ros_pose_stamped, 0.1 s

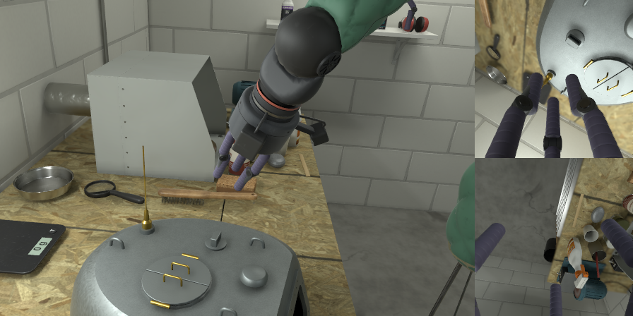R 495 7 468, 0 0 -100, 0 100 0, 102. L 334 656 301, 47 0 -88, -88 -1 -47, 30. Camera -78 1029 587, 66 -61 -42, -66 -75 6
right_pose: {position: {x: 0.4948, y: 0.0069, z: 0.4678}, orientation: {x: 0.000, y: -1.000, z: 0.001, w: 0.001}}
right_gripper: {position: 0.1019}
left_pose: {position: {x: 0.3338, y: 0.6564, z: 0.3005}, orientation: {x: -0.688, y: 0.684, z: -0.173, w: 0.173}}
left_gripper: {position: 0.0296}

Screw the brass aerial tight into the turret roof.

finished: true
